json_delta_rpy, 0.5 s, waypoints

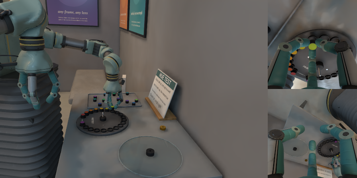R 361 -321 254, 0 0 -100, -30 95 0, 39, tips 0 -28 147, 24 14 147, -24 14 147. L 490 135 44, 0 0 -100, 100 3 0, 16, tips 0 16 146, 13 -7 146, -14 -8 146. Base. Camera 676 -838 491, -7 94 -33, 99 9 5

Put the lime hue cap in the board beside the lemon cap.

{"right": {"position": {"x": 0.1, "y": 0.2, "z": -0.1}, "index": {"index_x": 0.3, "index_y": 0.2, "index_z": 0.1}, "middle": {"middle_x": -0.3, "middle_y": 0.2, "middle_z": 0.1}}, "left": {"position": {"x": 0.2, "y": 0.6, "z": -13.1}, "grip": 0.01, "thumb": {"thumb_x": 0.0, "thumb_y": -10.0, "thumb_z": -5.0}, "index": {"index_x": -12.6, "index_y": 7.1, "index_z": -6.5}, "middle": {"middle_x": 12.7, "middle_y": 7.3, "middle_z": -6.6}}}
